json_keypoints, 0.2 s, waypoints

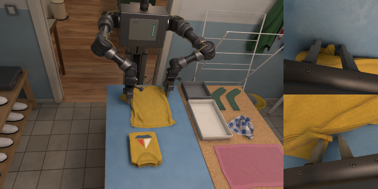R 503 -112 846, 0 0 -100, 100 0 0, 33. L 410 204 837, 0 0 -100, 100 1 0, 45. Base. Camera 1522 -244 1889, -71 16 -68, 11 99 11
{"right": {"points": [503.0, -112.1, 965.8, 476.8, -111.9, 845.7, 530.2, -112.0, 845.9]}, "left": {"points": [410.5, 203.9, 957.3, 443.2, 204.7, 837.3, 377.8, 204.1, 837.3]}, "base": [0.0, 0.0, 0.000]}

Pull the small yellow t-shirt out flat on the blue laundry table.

{"right": {"points": [502.1, -111.9, 962.8, 476.8, -111.9, 842.5, 530.2, -111.7, 843.1]}, "left": {"points": [411.2, 204.7, 953.2, 443.4, 204.4, 833.0, 377.9, 204.4, 833.3]}, "base": [0.1, 0.0, -0.001]}
